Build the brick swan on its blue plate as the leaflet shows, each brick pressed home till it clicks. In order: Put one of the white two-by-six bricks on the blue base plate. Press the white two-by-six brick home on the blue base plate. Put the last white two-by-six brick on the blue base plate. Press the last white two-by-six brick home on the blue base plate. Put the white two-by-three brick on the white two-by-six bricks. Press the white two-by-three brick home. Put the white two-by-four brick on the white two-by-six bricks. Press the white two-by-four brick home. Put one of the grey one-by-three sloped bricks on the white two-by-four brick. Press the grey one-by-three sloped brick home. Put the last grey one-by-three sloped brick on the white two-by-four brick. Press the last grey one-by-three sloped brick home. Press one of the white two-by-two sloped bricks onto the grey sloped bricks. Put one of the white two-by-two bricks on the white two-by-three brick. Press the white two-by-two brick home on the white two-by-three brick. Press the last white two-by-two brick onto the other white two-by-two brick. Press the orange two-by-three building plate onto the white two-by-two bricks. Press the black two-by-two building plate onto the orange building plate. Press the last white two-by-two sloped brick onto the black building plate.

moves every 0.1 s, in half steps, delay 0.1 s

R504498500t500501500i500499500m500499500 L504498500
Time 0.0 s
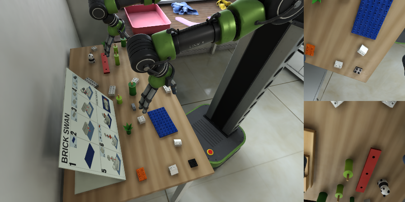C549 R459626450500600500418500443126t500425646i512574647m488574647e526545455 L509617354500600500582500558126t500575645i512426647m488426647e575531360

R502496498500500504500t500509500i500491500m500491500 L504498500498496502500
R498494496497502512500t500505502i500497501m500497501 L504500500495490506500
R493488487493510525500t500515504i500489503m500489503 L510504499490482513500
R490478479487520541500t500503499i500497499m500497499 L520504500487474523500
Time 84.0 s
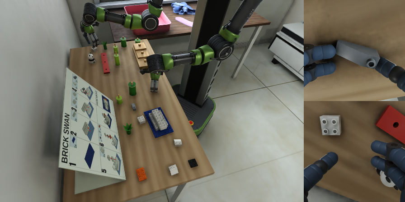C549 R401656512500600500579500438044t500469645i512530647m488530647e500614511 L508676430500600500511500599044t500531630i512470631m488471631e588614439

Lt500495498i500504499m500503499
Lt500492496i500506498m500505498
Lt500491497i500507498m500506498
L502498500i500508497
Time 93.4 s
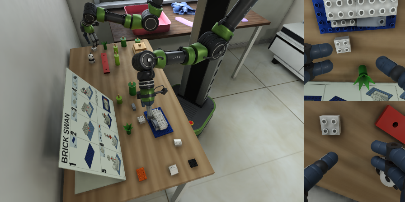C549 R401656512500600500579500438044t500469645i512530647m488530647e500614511 L494651370500600499519499402052t500535632i512466634m488466633e568602426

L435544615502512500500
L449558591502510500500
L467562561
L484552530
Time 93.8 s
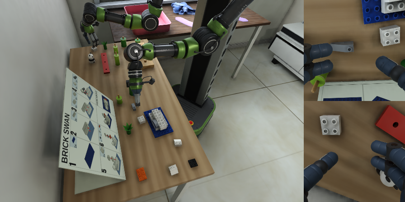C549 R401656512500600500579500438044t500469645i512530647m488530647e500614511 L483659388501600500512500401052t500535632i512466634m488466633e563600432

L496536514
L502518502
hold
hold
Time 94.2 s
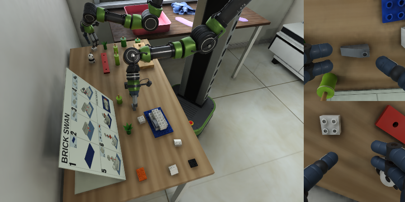C549 R401656512500600500579500438044t500469645i512530647m488530647e500614511 L482665391500600500511500401052t500535632i512466634m488466633e563600432

hold
L502512500
L502528500500502502500
L504540500
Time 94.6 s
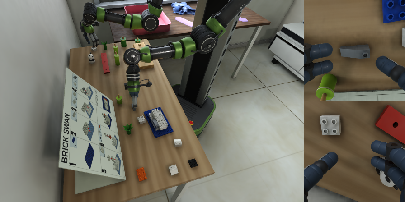C549 R401656512500600500579500438044t500469645i512530647m488530647e500614511 L482667391500600500511500401052t500535632i512466634m488466633e562600432

L504540500
L502536500
L502530500
L502524500
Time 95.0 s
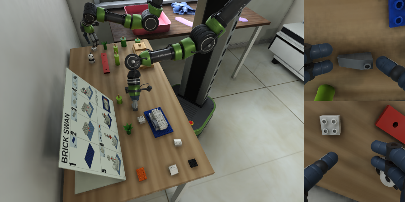C549 R401656512500600500579500438044t500469645i512530647m488530647e500614511 L482674391500600500510500401052t500535632i512466634m488466633e561599432

L504518500
L504512500
hold
hold
